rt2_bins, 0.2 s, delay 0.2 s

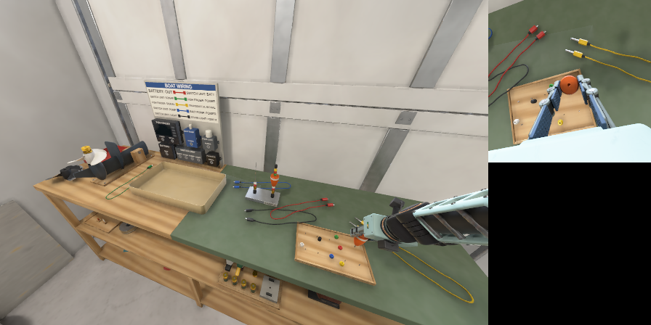R 531 63 89, 49 15 -86, 30 -95 0, 38. Camera -8 189 616, 68 51 -53, 60 -80 0

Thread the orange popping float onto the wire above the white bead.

0 126 152 151 128 128 134 189
